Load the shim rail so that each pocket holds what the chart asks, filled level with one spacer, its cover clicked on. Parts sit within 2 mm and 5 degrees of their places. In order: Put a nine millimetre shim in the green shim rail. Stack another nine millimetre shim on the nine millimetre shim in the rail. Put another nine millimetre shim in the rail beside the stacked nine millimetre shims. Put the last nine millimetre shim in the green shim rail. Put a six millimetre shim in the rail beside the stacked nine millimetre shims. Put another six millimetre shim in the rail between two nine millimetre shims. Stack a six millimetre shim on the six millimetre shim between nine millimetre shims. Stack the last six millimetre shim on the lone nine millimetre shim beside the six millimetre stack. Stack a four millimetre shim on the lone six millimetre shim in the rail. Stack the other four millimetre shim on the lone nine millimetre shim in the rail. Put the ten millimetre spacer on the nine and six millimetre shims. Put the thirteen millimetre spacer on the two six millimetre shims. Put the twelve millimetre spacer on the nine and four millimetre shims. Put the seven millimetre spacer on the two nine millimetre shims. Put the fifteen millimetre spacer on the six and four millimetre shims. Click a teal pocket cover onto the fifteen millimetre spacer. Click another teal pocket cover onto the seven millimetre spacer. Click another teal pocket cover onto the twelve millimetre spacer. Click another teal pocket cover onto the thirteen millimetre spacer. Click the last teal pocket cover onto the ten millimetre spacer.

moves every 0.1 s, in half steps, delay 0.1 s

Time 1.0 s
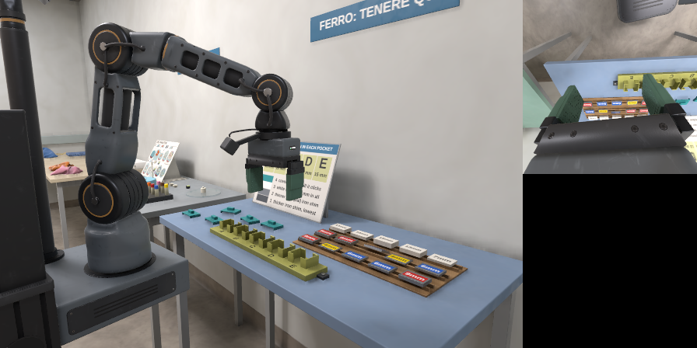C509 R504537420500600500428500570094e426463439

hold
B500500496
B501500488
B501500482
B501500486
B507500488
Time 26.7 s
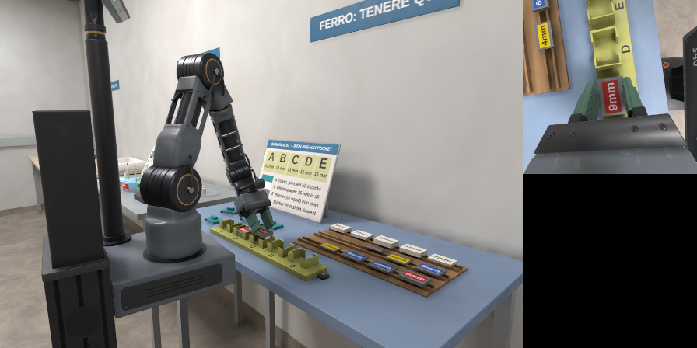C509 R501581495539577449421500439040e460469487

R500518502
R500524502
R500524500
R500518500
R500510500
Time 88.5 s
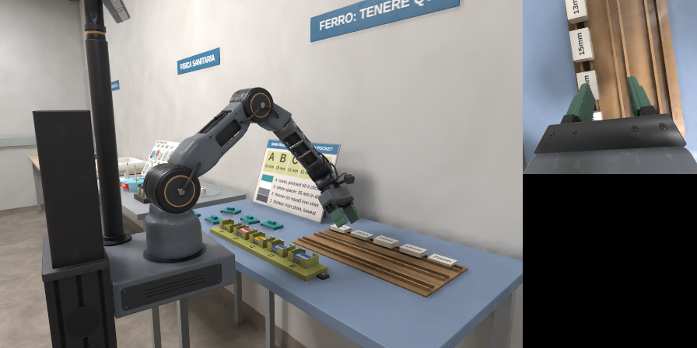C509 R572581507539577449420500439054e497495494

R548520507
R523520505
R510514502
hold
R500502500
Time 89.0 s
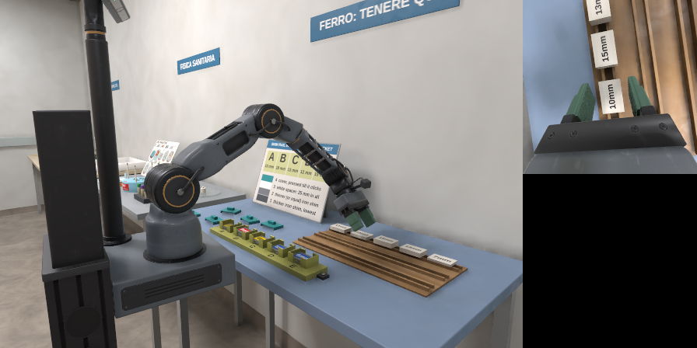C509 R581585508539577449421500439054e501501495

hold
hold
hold
R500512502
R499520504500500500492
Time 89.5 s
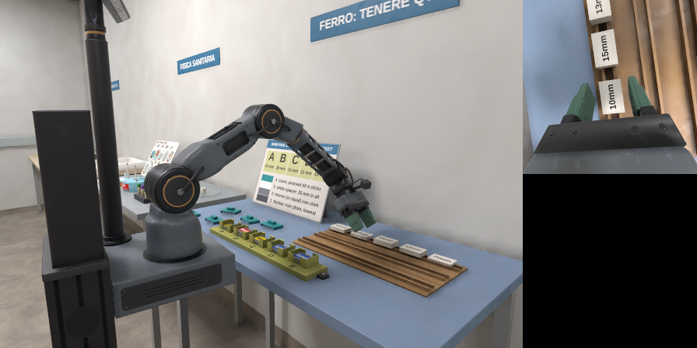C509 R580586508539577449421500439054e501502495

R501520504
R502514500
R500508500
hold
R500500500
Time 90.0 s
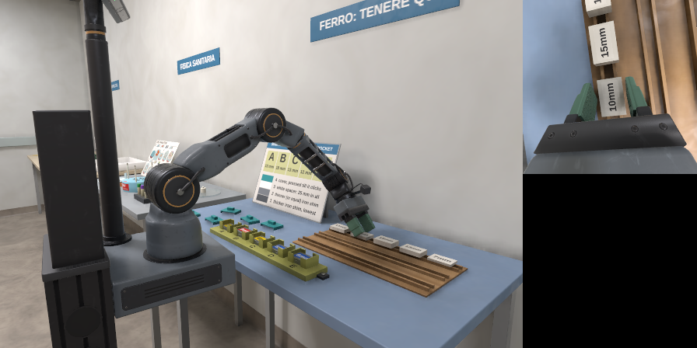C509 R581589509539577449421500439046e502504496

R500500500500500500482
hold
hold
hold
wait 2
R498484498
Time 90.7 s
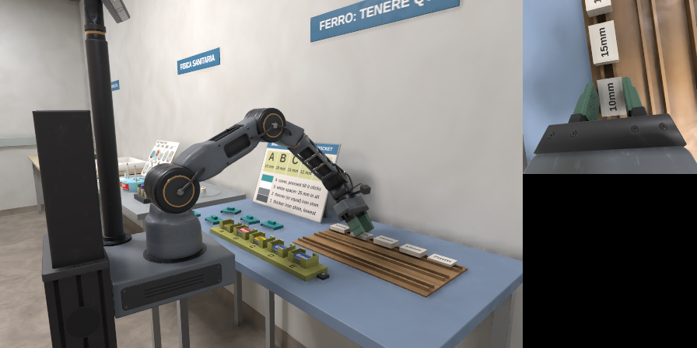C509 R581589509539577449421500439039e502504496

R493468494
R474456478
R454454457
R438466441
R425484434
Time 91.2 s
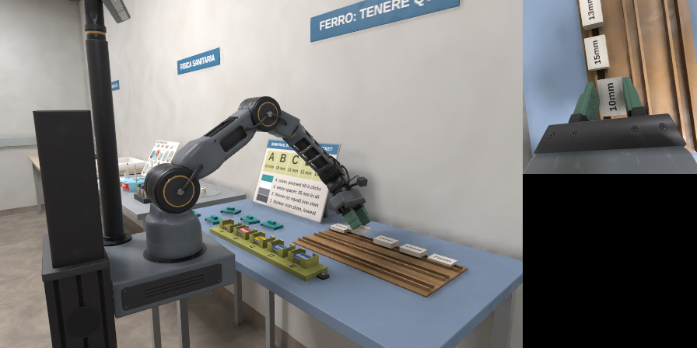C509 R574580502540577450421501439039e495490491

R421494431
R420498428
R420500426
R420500428
R420500430
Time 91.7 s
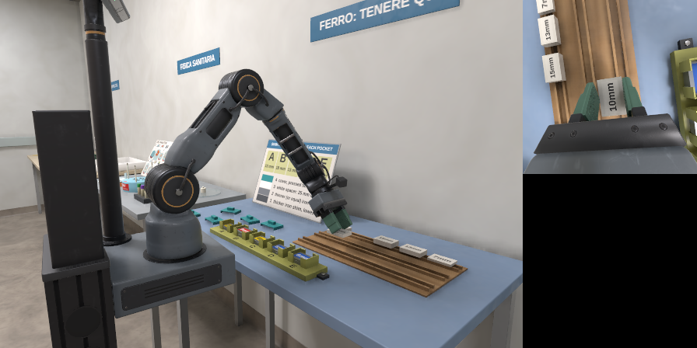C509 R553579483540577450421501439039e483476481

R420500428
R425500432
R430502437
R444504450
R457506462
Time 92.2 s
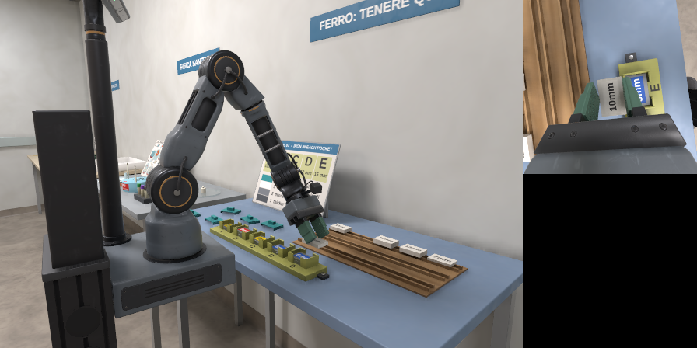C509 R533579465540577449421501439039e472469472

R471508475
R483508484
R493506494
hold
R500500500
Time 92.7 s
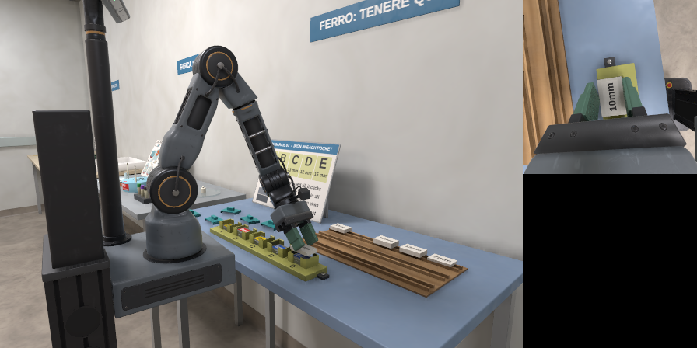C509 R528581461539577449421500439039e471468471

hold
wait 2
R500504500
R500510500
R500516500
R500518502
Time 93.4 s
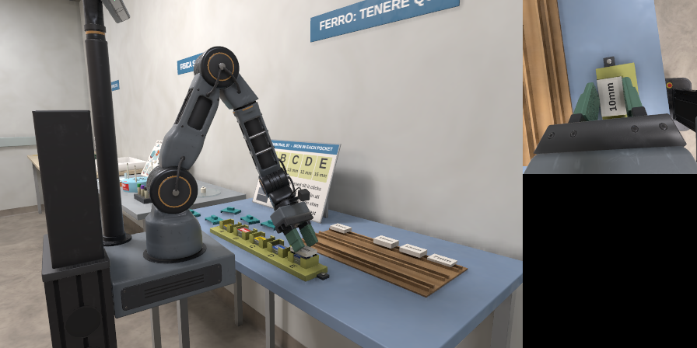C509 R528582461540576449421500439039e473469472

R500514500
R500512498
R500506500
hold
hold
